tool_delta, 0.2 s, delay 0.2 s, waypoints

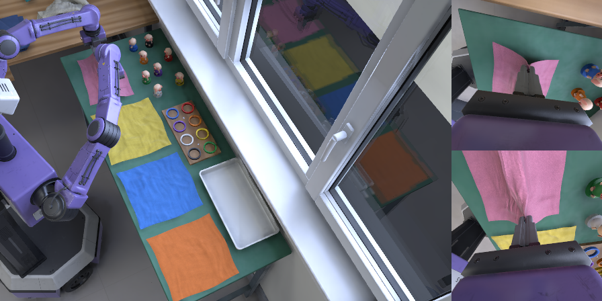R -291 1608 1193, 0 100 0, 89 0 45, 2. L -385 1608 1380, 0 100 0, 89 0 45, 4. Base. Camera 2410, 9 86 50, 99 -11 0

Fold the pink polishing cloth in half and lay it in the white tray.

R500500458500500500498 L500500459500500500499
